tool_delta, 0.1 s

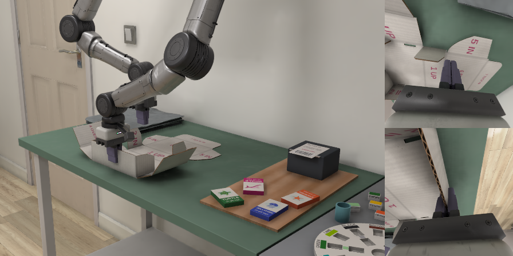R -239 497 1371, 0 100 1, -68 0 -73, 3. L -175 445 1620, 0 100 0, 68 0 73, 0. Base. Camera 1339, 0 28 96, 100 -1 0

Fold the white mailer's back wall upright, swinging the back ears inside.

R500500500499500500498 L500507524500500500505 B500500500
